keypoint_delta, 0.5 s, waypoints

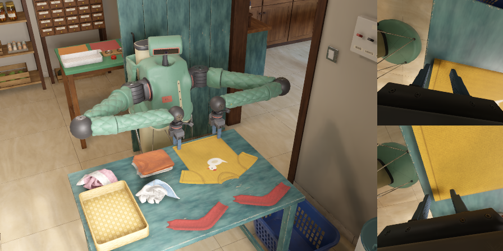R -76 1257 1765, 0 100 0, 43 0 -90, 48. L 157 1256 1874, 0 100 0, 43 0 -90, 49. Base. Camera 1282, 0 54 84, 100 1 0

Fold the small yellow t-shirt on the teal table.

R500511501 L500511500
